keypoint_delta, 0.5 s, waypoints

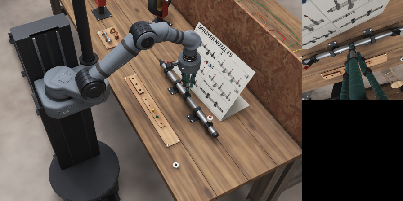R 180 1299 1159, 4 100 2, 77 -2 -63, 25. Base. Camera 1426, 0 77 64, 100 0 0

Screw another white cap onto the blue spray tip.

R500506500505501497496501504 B499500500
